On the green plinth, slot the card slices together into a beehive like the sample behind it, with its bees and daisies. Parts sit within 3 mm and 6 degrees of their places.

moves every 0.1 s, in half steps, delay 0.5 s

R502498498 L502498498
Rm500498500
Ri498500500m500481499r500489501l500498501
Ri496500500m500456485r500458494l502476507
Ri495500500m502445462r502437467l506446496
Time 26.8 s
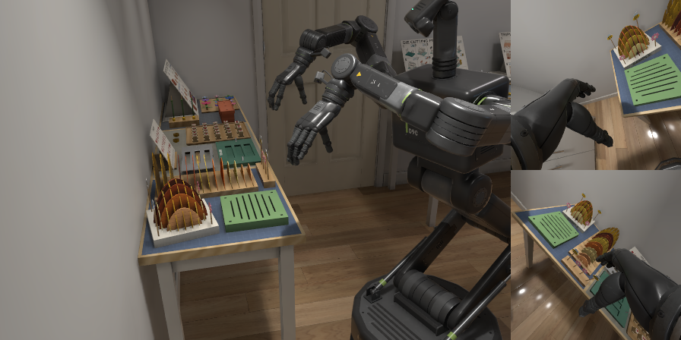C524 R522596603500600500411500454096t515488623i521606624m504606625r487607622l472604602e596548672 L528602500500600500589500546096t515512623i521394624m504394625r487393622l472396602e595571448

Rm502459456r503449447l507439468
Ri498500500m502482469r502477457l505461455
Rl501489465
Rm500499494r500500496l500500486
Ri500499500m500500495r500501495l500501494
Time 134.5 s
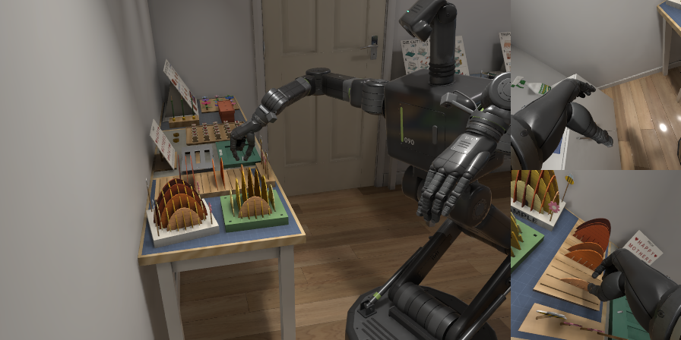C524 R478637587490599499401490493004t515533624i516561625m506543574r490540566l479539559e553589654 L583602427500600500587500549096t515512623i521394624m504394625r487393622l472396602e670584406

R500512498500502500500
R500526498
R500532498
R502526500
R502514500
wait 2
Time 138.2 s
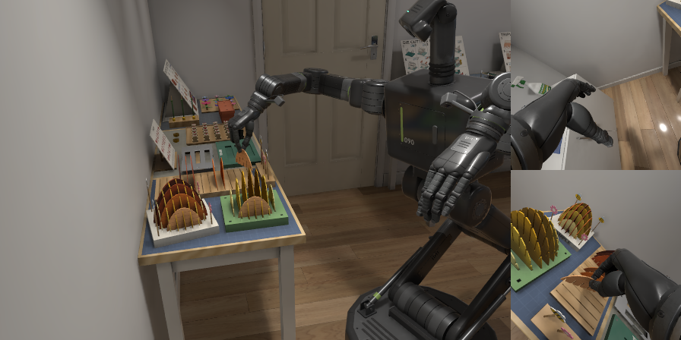C524 R479624573491599494414490450000t515541624i516553626m507545563r490542556l478542551e549588652 L583602427500600500587500549096t515512623i521394624m504394625r487393622l472396602e670584406

R502470464500462500500e469484478
R502470464498464500500e468484476
R504476464498464500500e468490474
R502476464498464500500t502512495r500501500e468486472
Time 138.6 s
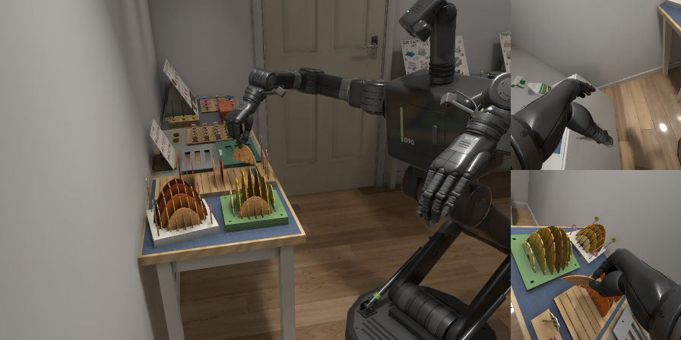C524 R480617565493599491430489429000t515541624i516553626m507545563r490542556l478542551e544587649 L583602427500600500587500549096t515512623i521394624m504394625r487393622l472396602e670584406

R503480462500462500500
R504484464500462500500
R504494464500462500500
R504504464498464500500
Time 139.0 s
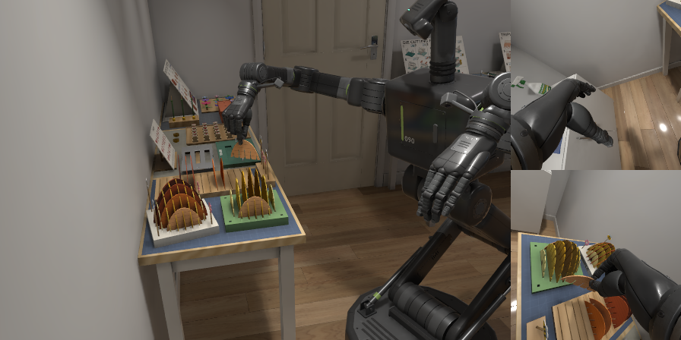C524 R480611557496599489452489413000t515541624i516553626m507545563r490542556l478542551e538584644 L583602427500600500587500549096t515512623i521394624m504394625r487393622l472396602e670584407

R504524468498468500500
R503546474500476500500
R502558486500486500500
R503556494500494500500
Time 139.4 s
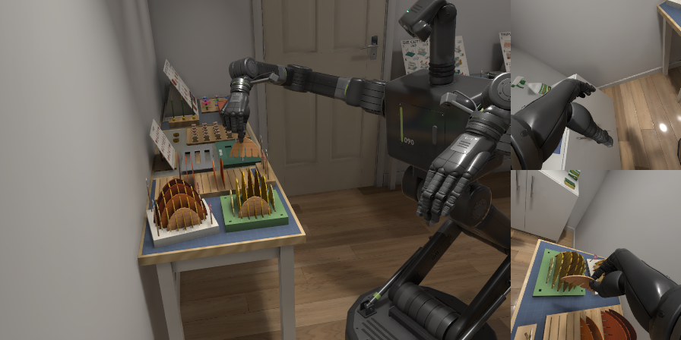C524 R481607549499599488477488403000t515541624i516552626m507545563r490543556l478542551e531582637 L583602427500600500587500549096t515512623i521394624m504394625r487393622l472396602e670584406

R502538500
R502518502
hold
R502498500
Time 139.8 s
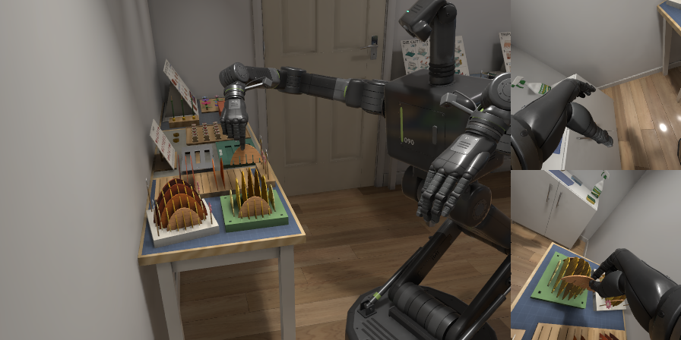C524 R482612543502599488500488401000t515541624i516552626m507545563r490543556l478542551e525583631 L583602427500600500587500549096t515512623i521394624m504394625r487393622l472396602e670584406

hold
hold
hold
R504496501
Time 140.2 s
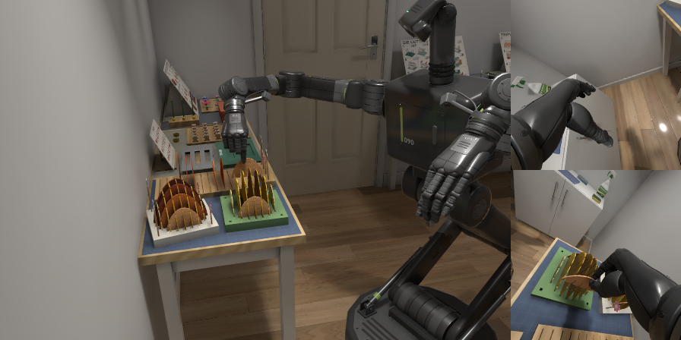C524 R482621542503599488503488401000t515541624i516552626m507545563r490543556l478542551e525585631 L583602427500600500587500549096t515512623i521394624m504394625r487393622l472396602e670584406

hold
hold
hold
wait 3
R500502502
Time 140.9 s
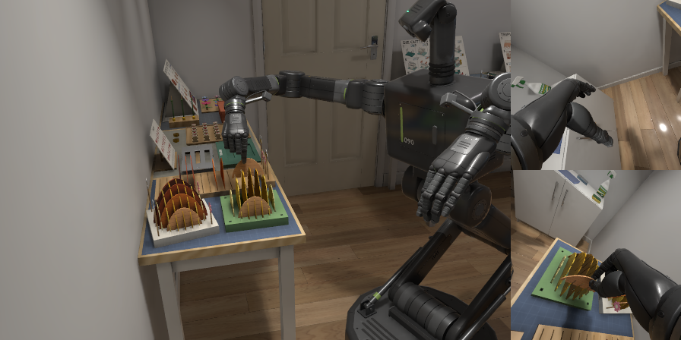C524 R482620542503599488502488401000t515541624i516552626m507545563r490543556l478542551e525585631 L583602427500600500587500549096t515512623i521394624m504394625r487393622l472396602e670584406

R500506502500498500500
R502518502
R502526500
R502532500
R502530500
R502522500
R502512500
R502504500
